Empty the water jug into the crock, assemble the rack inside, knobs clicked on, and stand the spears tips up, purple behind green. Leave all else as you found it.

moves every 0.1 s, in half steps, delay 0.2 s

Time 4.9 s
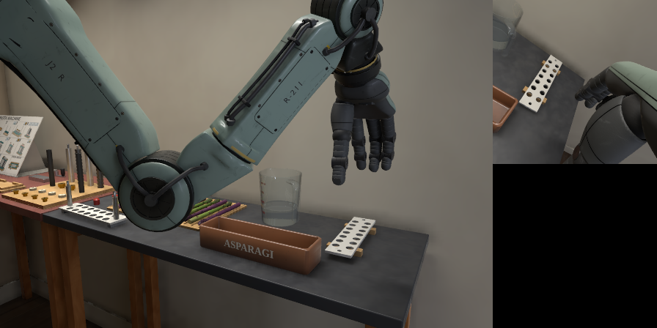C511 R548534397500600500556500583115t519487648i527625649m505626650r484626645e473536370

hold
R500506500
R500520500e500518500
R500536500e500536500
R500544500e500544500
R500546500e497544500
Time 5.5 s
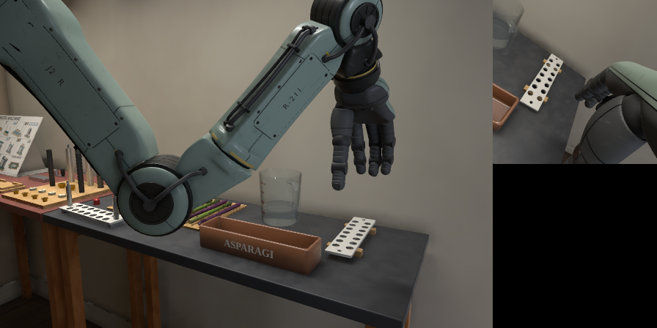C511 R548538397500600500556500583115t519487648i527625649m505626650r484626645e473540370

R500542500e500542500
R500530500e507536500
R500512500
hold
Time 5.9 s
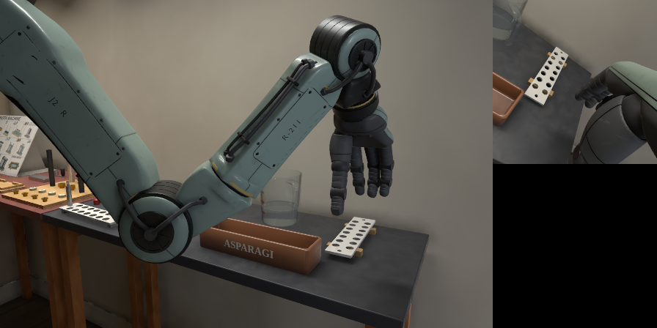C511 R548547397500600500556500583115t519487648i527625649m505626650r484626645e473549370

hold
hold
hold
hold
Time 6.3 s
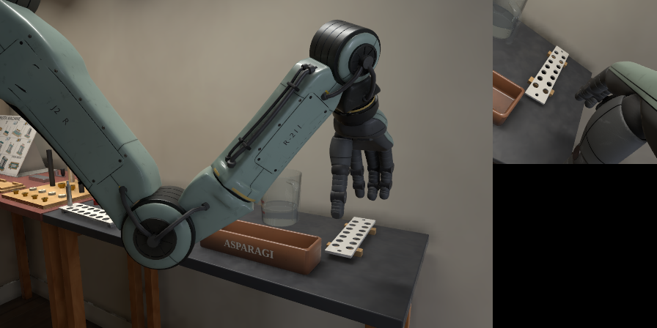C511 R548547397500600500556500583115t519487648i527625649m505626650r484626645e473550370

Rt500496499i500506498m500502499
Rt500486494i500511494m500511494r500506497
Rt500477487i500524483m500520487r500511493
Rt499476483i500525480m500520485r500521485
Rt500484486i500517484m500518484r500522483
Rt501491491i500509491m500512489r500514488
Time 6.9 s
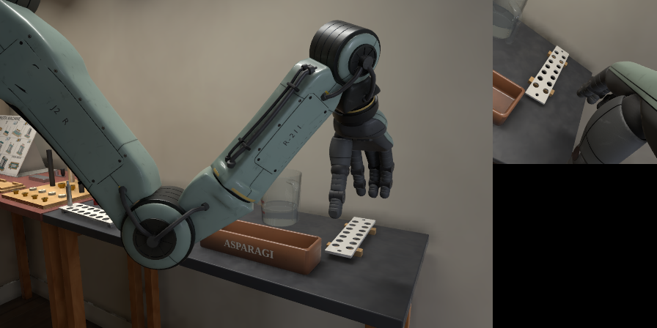C511 R548547397500600500556500583115t519469638i527642640m505641640r484635640e473550370

Rt499497495i500503496r500508493
Rt500498498m500502498r500505495
R498500501t500502501i500496503m500498502r500498502
R496502511504506499500t501506504i500493507m500494506r500493507
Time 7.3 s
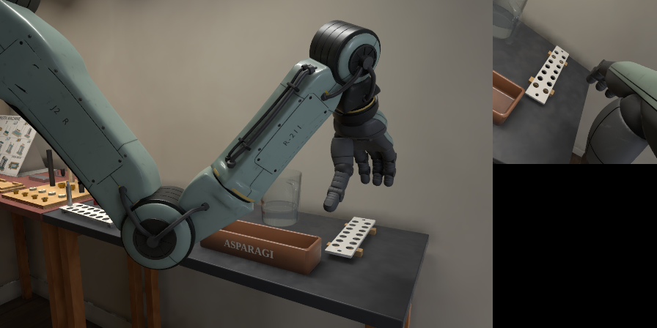C511 R548547397500600500556500583115t519457626i527655626m505656627r484654625e473550370

R492504519509512498500t500509508i500490509m500491508r500489510
R486506531512516499500t500511509i500489509m500489509r500489509
R481510542514522499500t500511509i500489509m500489509r500489508
R477512550519526498500t500510507i500489509m500489509r500495504
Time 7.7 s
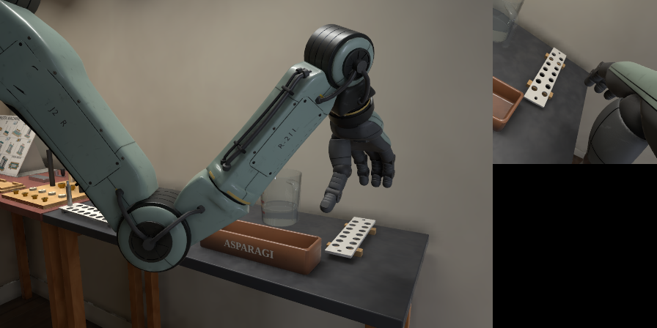C511 R547548400501600504561496579115t519464632i527646634m505648634r484646632e469552371

R475510554522528499500i500496503m500495504r500495504
R472508556523530498500t500504502i500495503m500495503r500496503
R472510556524530499500t500502501m500497502
R471510554523530500500t500502501i500499500m500499500
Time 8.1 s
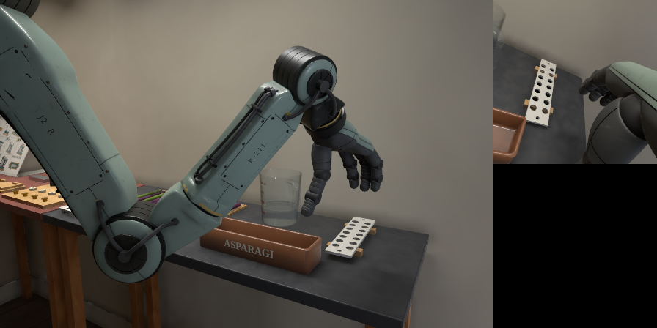C511 R542550412504598518576485563115t519475641i527636643m505637643r484637639e456559374

R471510554522530499500t500501500i500495502m500496502
R471510554522530499500t500496497i500500501m500499500
R471508554523530500500t500501501i500501500m500499501
R470508553524528499500t500507503i500498500m500499500
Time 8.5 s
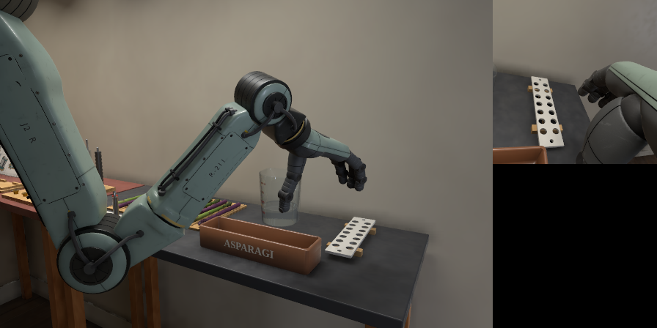C511 R536552424510594533588476541115t519478642i527632645m505633645r484635641e441564376

R468510551524528499500t500500499i500500499m500501500
R468510551524528499500t501500500
R468508551524528499500t500503501i500499501m500499501
R468510551524528499500t500512504i500494503m500496501
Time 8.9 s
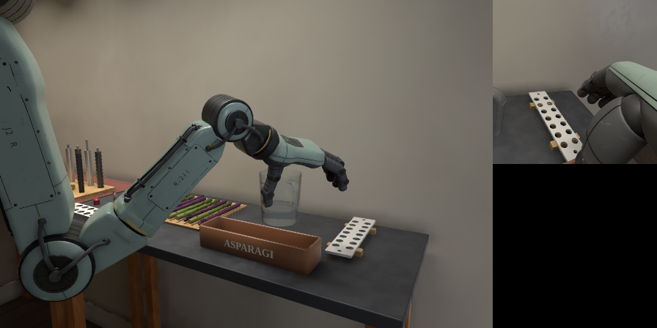C511 R530553437519587546595471515115t520479642i527632645m505633645r484635641e426566375

R470512550524528499500t500519505i500489504m500494501
R469512548526528501500t500495499i500503499m500502500
R469512548527528500500t500489497i500507497m500504499
R470512547526528498500
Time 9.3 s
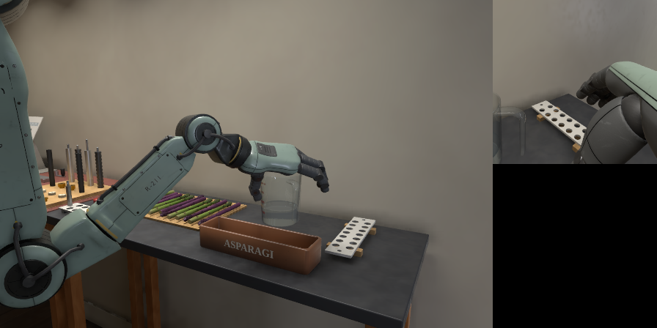C511 R523555448531577556595471489115t520493647i527625648m505629646r484635641e417567372

R469514546526526498500
R471514544527526500500
R474514545527526500500
R474514545528526497500
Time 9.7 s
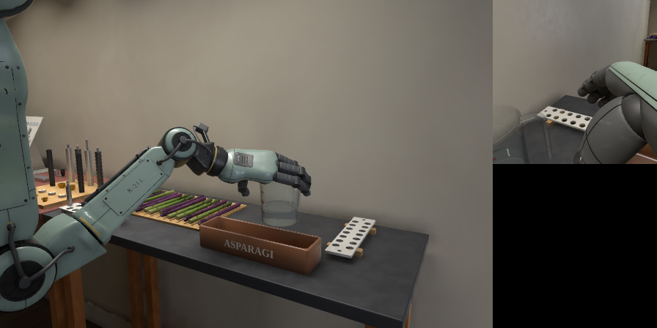C511 R517557459544565562589474463115t520479643i527633644m505634645r484635641e416567370

R474516545528524497500
R478518544528524497500
R481518544526526498500
R485520544526526498500
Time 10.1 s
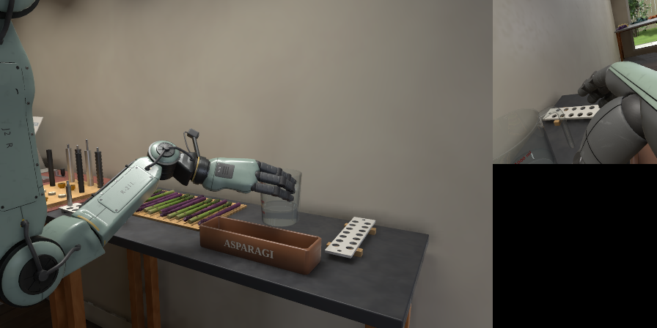C511 R512560469558550564579482442115t520479643i527633644m505634645r484635641e418567375

R490520543525524496500
R495518536522520496500
R500516530520516497500
R506512521514512499500
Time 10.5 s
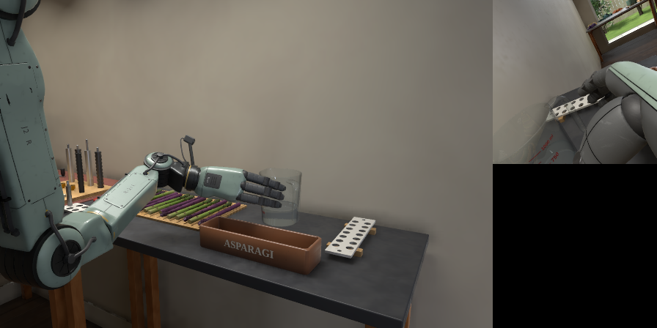C511 R509564478572536559566493425115t520479643i527633644m505634645r484635641e421566386

R505508514510508500500
R503504508504504499500
hold
hold
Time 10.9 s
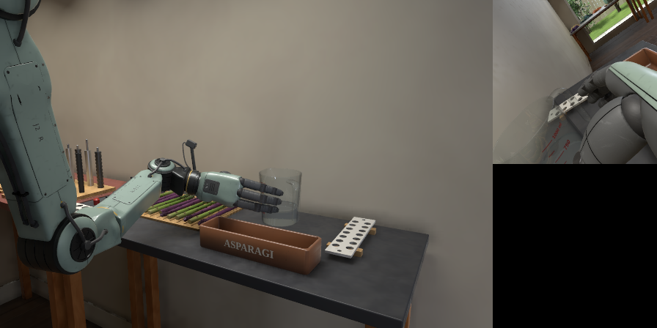C511 R510566482577529556559500419115t520479643i527633644m505634645r484635641e423564392

hold
R512510509t500504502i500498502m500497502r500496502
R526520518t500505503i500496503m500495503r500495503
R534524525500500503500i500495503m500495503r500495503
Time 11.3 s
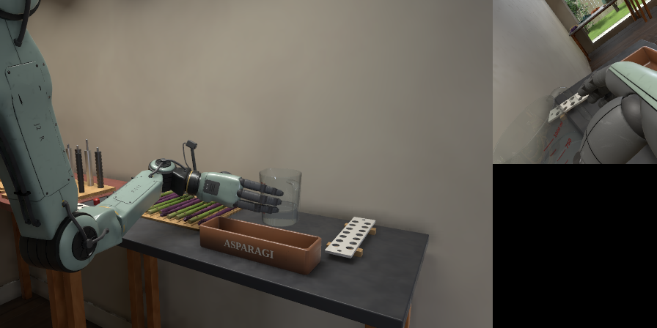C511 R511567483577529556559500419115t520480643i527633645m505633646r484634641e423564393

R536524525t500502501i500497501m500499500r500497502
R532522523t500506501i500494502m500498500
R527518520t501500500i500499501m500499501
R523516518500500500500t500501500i500499500m500500501
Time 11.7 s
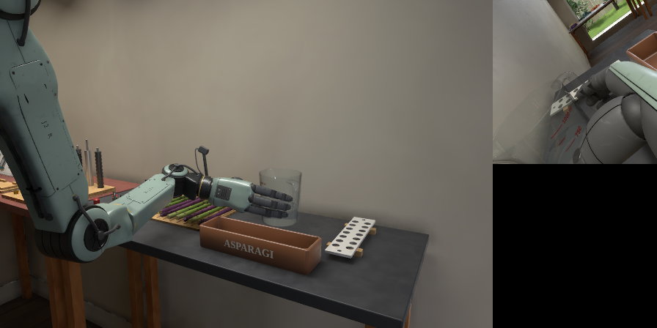C511 R519572488577530556559500419115t520485646i527627648m505629648r484629644e427562399

R523516518t500507502i500496501m500498500
R522514516t500499500i500501499m500499500
R520512513i500502500
R510508507t500496499i500503499m500501500
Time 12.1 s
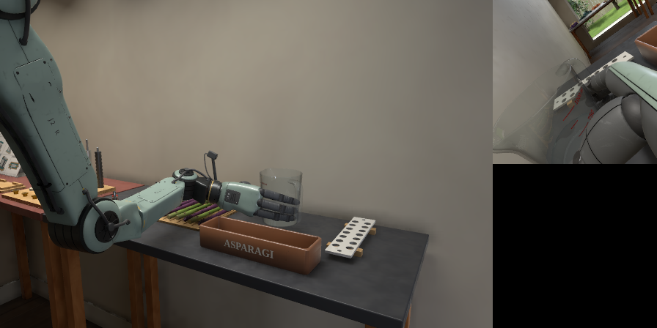C511 R524575492577529556559500419115t520489647i527625648m505627648r484629644e429560404

Rm500501500
R500500500i500498500m500502500
Rt500501501i501500500m500500501r500498501
Rt500504502i500501500m500496501r500494501
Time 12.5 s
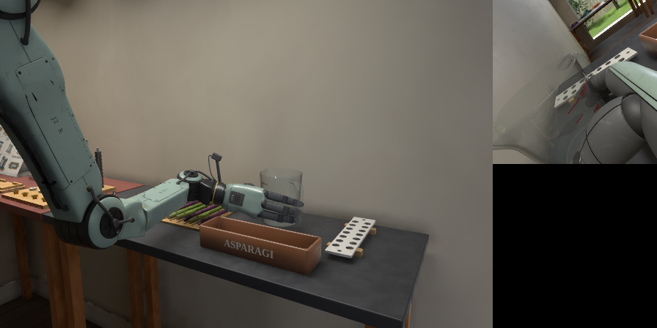C511 R525576493577530556559500419115t520485646i527627648m505627649r484629644e430560406

Rm500495501
Rt500501500m500495500r500495500
Rm500495500r500495500
Rm500495500r500495500
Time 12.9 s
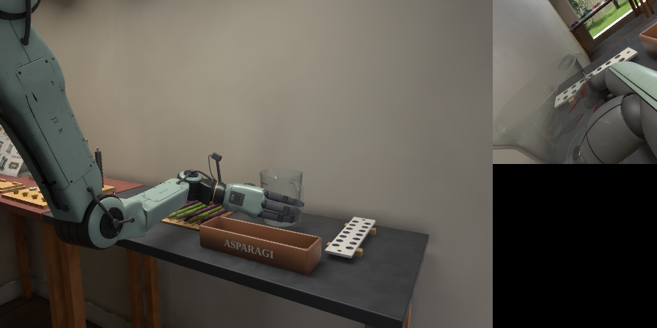C511 R525576493577530556559500419115t520487648i527629647m505622650r484622645e430560405

Rt500498500m500495500r500495500
Rm500495500r500495500
Rt500512502i500496501m500499500r500501500
Rt500527505i500489503m500496500
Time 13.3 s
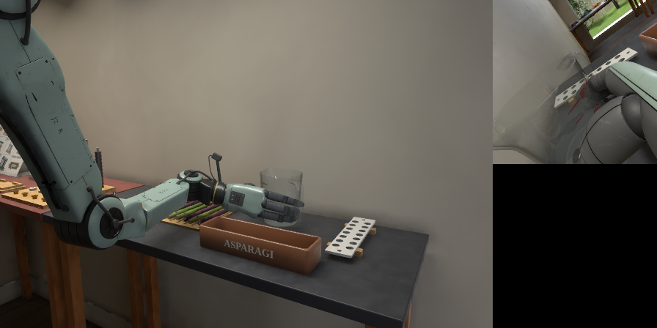C511 R525576493577530556559500419115t520484646i527629647m505618650r484617645e430560405

Rt501539505i500484504m500491500r500500501
Rt500539504i500481505m500486501r500493501
Ri500481505m500485501r500492501
Rt500532502
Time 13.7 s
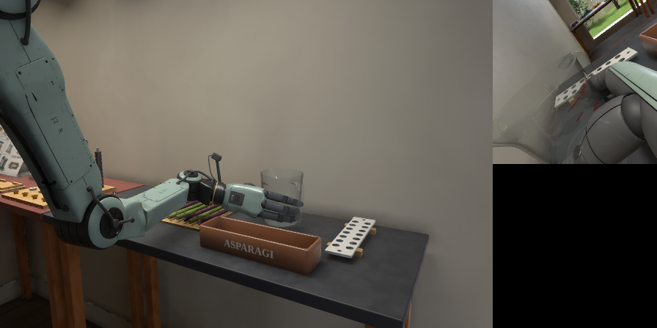C511 R525576493577530556559500419109t520494649i527626648m505619650r484619646e430560405

Rm500487500r500493501
R500492503
R500484503
R500476500
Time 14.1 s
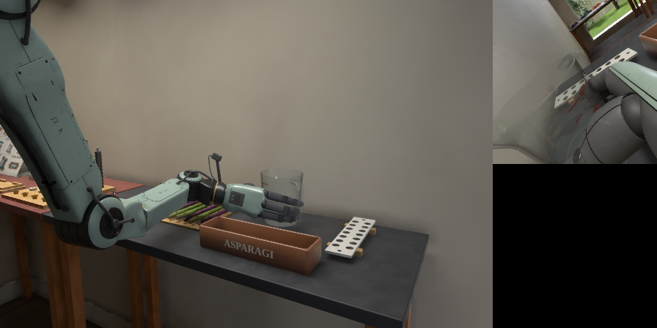C511 R525576493577530556559500419110t519492648i527624649m505618650r484617646e430560405

R499470498t503535503i500485503r501495500
R499460498
R500454500
R500460500r500497501
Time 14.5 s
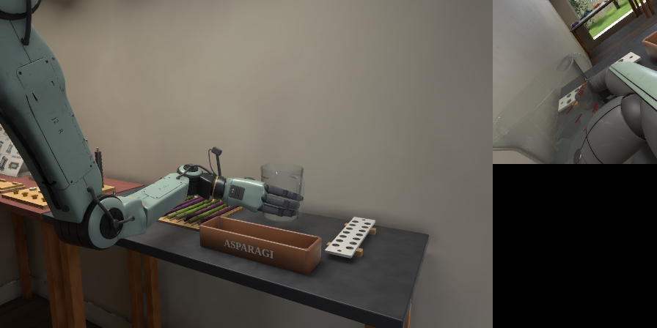C511 R525570493577530556559500419109t518492648i527623649m505618650r484617645e430560405

R500472500
R499484498
Rr501494501
hold
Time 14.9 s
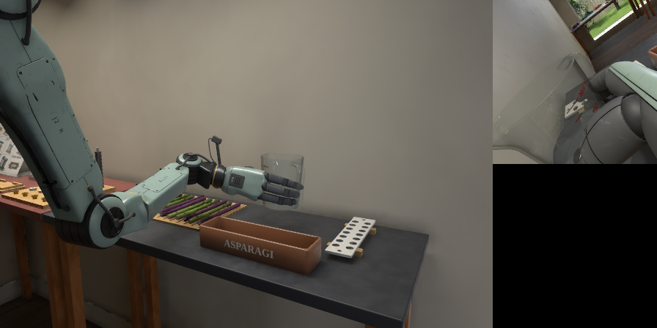C511 R525564493577530556559500419109t519492648i527623649m505618650r483617646e430560406

R500498500
R500498497
R504494482500496500500
R508490464502490499500
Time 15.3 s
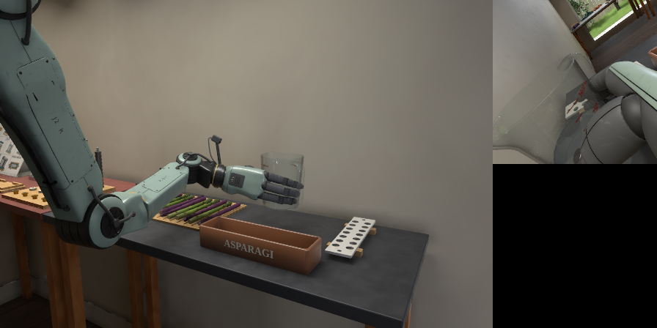C511 R526564493577530556559500419109t519492648i527623649m505617650r484616646e430560406

R514484442502484499500
R518482424500480500500
R520480410499476498500
R520478403500476497500
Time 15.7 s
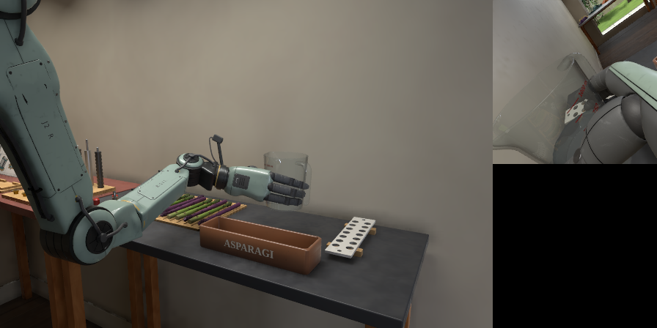C511 R528562482570530565568501426109t519492648i527623649m505617650r484616646e427564392

R517476402502476499500
R516478408502478499500
R513482418502482499500
R509486428500484500500
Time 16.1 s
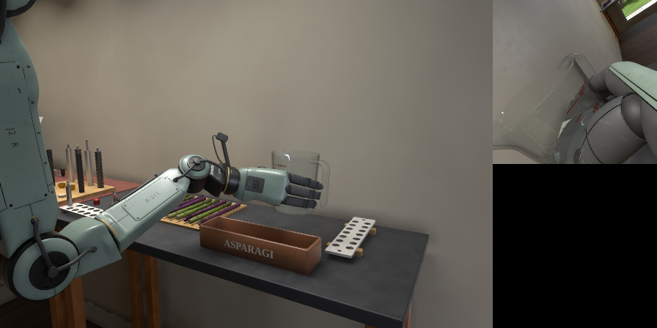C511 R532557462556529577581501441109t519492648i527623649m505617650r484616646e418567373

R506488435500486500500
R507490440500488500500
R507494442500490500500
R505494444500490497500
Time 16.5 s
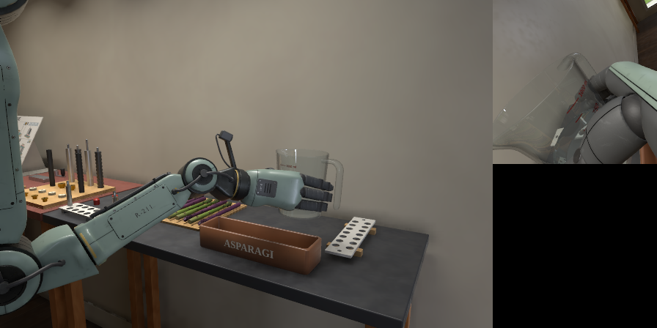C511 R533555447546529584587501451109t519492648i527623649m505617650r484616646e411567367

R504494445499490496500
R504496445498490497500
R502498446494490492500
R503498450491490484500
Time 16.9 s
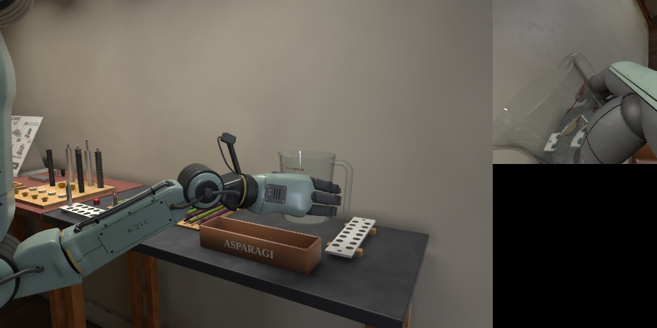C511 R534554435540529587591499459109t519492648i527623649m505617650r484616646e406566367

R502498453488490481500
R503498460485494476500
R504498472481496472500
R507496482480498470500
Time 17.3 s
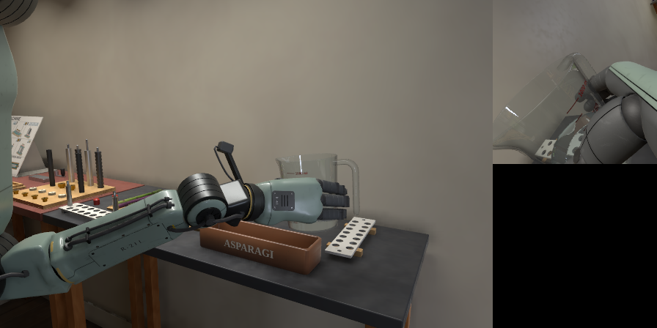C511 R535554425538531587592483466109t519492648i527622649m505617650r484616646e403566368

R510492487481500472500
R510494493483500470500t503534503i500487503r500495500
R508496494483500470500
R506498495484502475500
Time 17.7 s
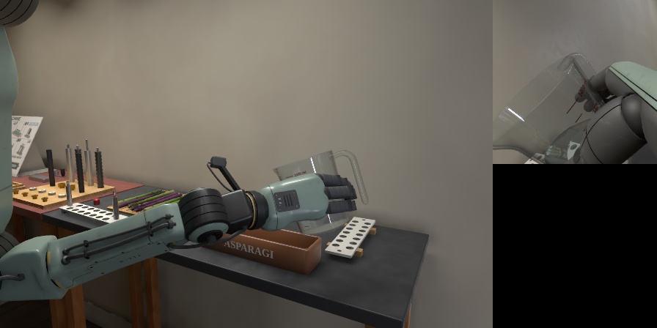C511 R537554422544534583586458471109t519492648i527622649m505617650r484616646e403566369

R505498496487502480500t501535503i500488503r500498500
R502500499491500484500
R500498497494500489500
R499498498496500495500
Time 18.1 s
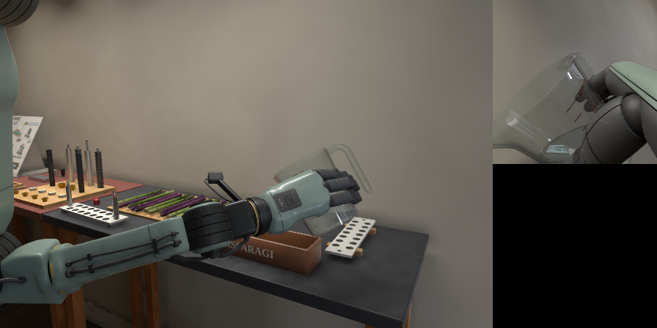C511 R539554421551535579578442476109t520492649i526623649m504617650r483616646e404566369

hold
R498498501500498500500
hold
Rt500534502
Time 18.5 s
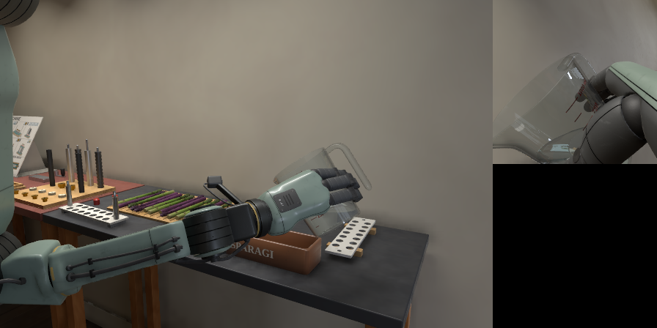C511 R539554421551535579576440477109t520492649i526623649m504617650r483616645e404566369

R499498498
R499498498496500495500
R499498498492498489500
R500500497490498483500
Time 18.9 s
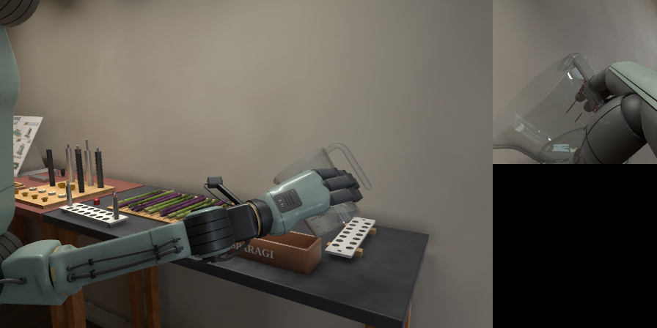C511 R539554421551535578576439478109t519492648i526623649m504617650r483617645e404566369

R500500497489498478500
R499502498486500478500
R498502501487500480500
R498502501488498481500
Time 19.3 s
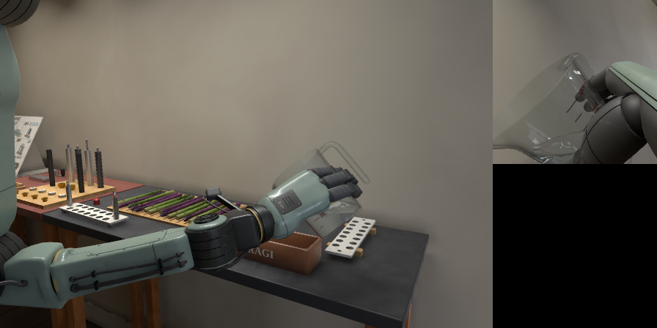C511 R539554420556534576566426484109t519492648i526623649m504617650r483617645e404566370

R497502500490500483500
R497502500491500484500
R496502501491500484500
R497502502491500484500
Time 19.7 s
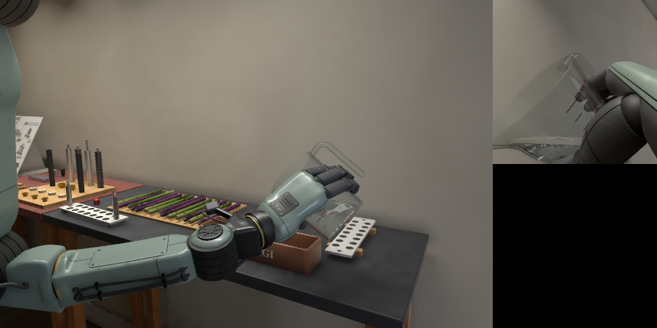C511 R539555421560532573555417491109t519492648i526623649m504617650r483616645e405566370

R495504504491498484500
R495502504491498484500t500534503m502488500r501497501
R492502503491500484500
R492504503491500484500
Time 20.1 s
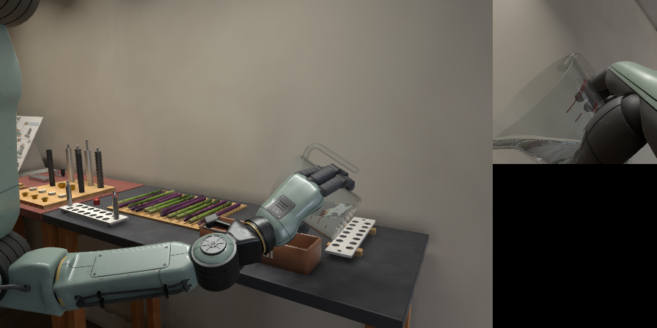C511 R538556421564530571545411497109t519492648i526623649m505617650r483617646e406566370

R492504503491500484500t500534503i500488503r500494501
R494502505491500484500
R494502505489500486500
R491502504489500486500
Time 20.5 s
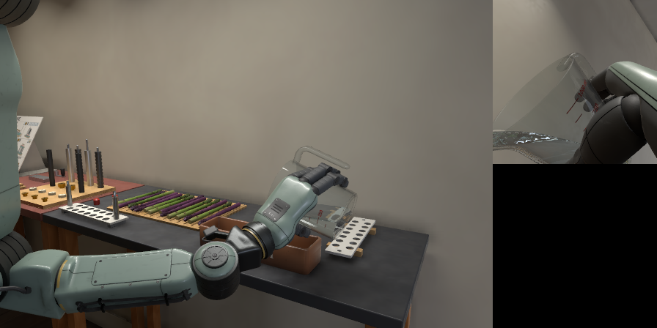C511 R537557422568527569533406504109t519491648i527623649m505617650r484616646e406566370

R491500504491498484500
R491496504491498484500
R492490506491500484500
R489488506491500484500
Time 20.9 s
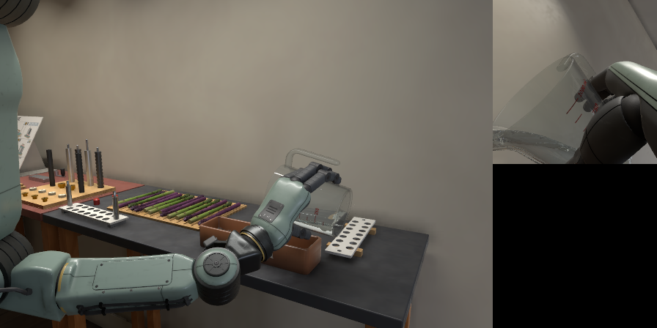C511 R535557423570524567522403511109t519491648i527623649m506617650r484616646e407566370

R489488506491500484500
R489488506491500484500
R490490507491500484500
R490490507491498484500
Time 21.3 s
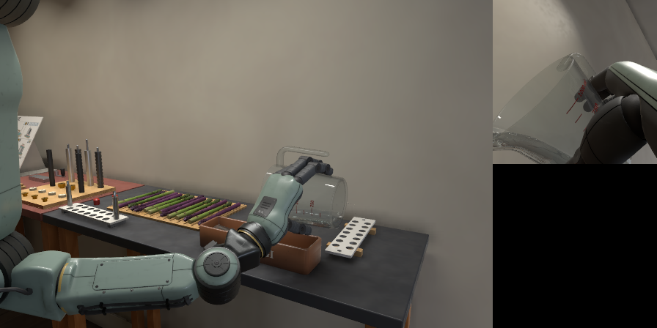C511 R533554424573520565510402518109t519491648i527623649m506617650r484616646e407566370

R489490506491498484500
R488490507491500484500t501534503i499489503m500489501
R488492507489500486500
R484490509488500481500
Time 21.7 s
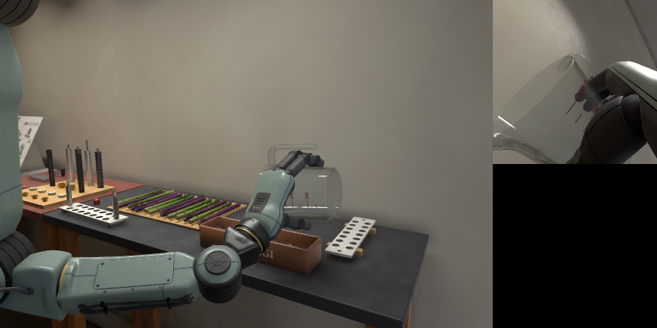C511 R531552425575515564498403525110t519491648i527623649m505617650r484616646e407566370

R483490510486500478500
R483490510486500478500
R483490510488498481500
R486492508491498484500
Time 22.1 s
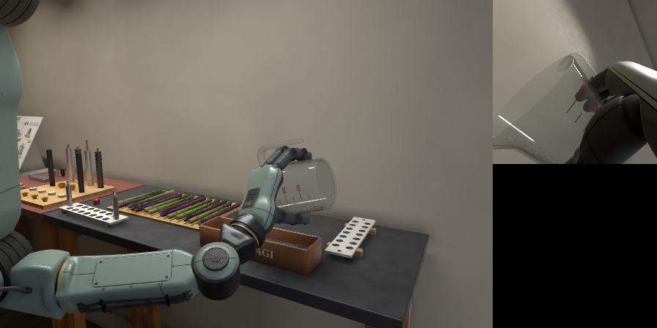C511 R528550427578510562483408535110t520491648i527624649m505617651r483615646e406566370

R492496506494500489500
R497498502
hold
R500498500500498500500
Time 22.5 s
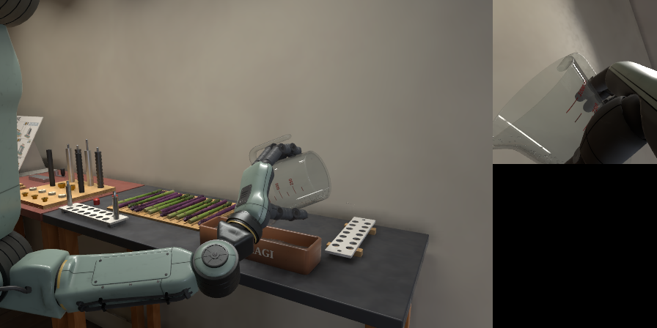C511 R526549429578506562476411539110t520491648i527624649m505617651r483615646e406566370

hold
hold
hold
Rt499534503r501496500
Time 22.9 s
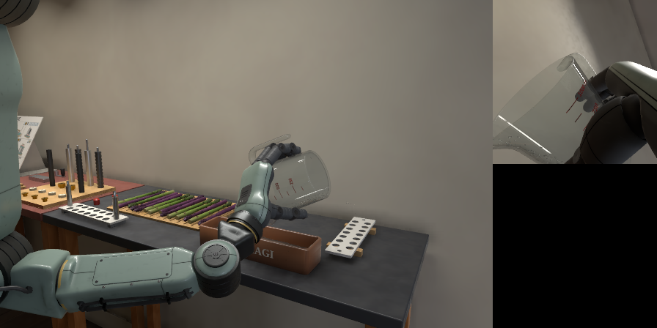C511 R526548429578506563475411539110t520491648i527624649m505617651r483615646e406566370

hold
hold
R503502498504500505500
R508504494506500511500
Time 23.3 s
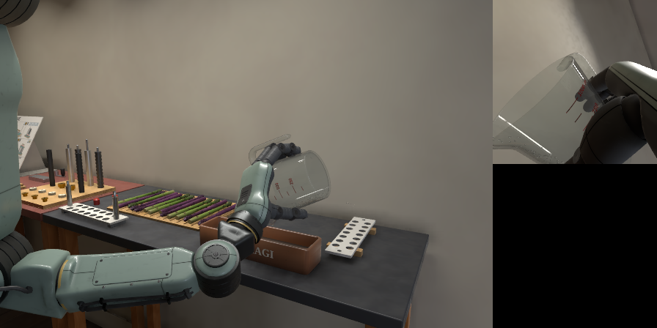C511 R526548429578506563475411539110t520491648i527624649m505617651r484616646e406566370

R516506491510500517500
R519508488514502522500
R520512487516502528500
R522514486518500531500
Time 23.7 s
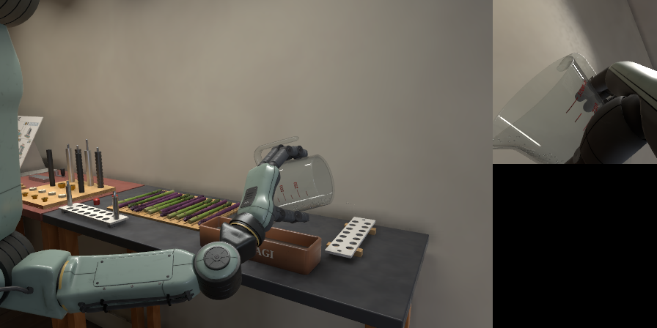C511 R529550427577511563487406532110t520491648i527624649m505617651r484616646e407566370

R522516486518500531500
R522518486518502531500
R520520487518502531500
R516520488518500531500
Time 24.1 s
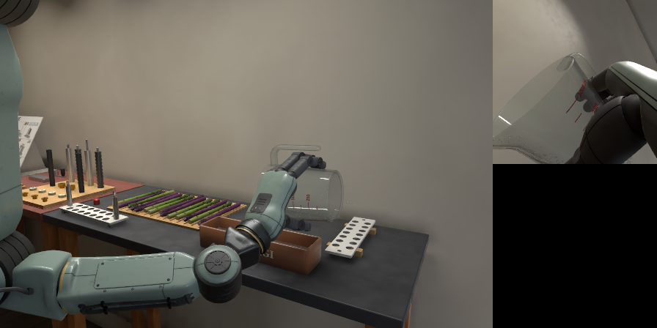C511 R534554424573520566510402519110t520491648i527624649m505617651r484616646e407566370

R514510489518500531500
R514498489518502531500
R514492492518502531500
R510490493520502530500
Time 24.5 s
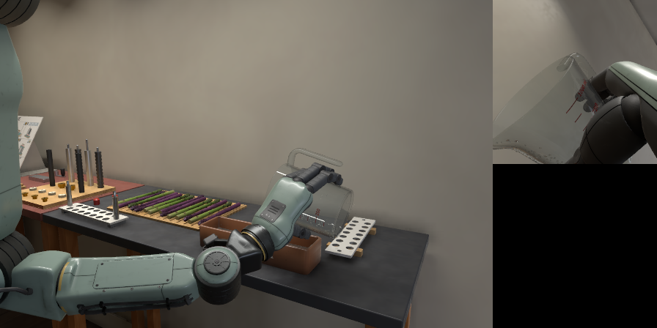C511 R537557422567527569534406505110t519491648i527624649m505617651r484616646e406566370

R508488494519500528500
R508488494516500528500
R508486501512502526500
R508482507510504523500
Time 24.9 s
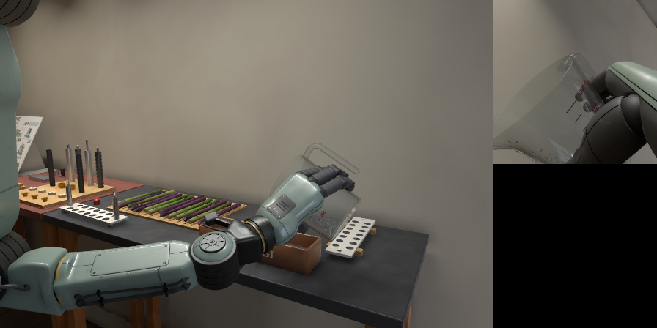C511 R539555421560532573554416492110t519491648i527624649m505617651r484616646e405566370

R507480510509504518500
R504484515506504515500
R503486520506504515500
R502488523506504515500
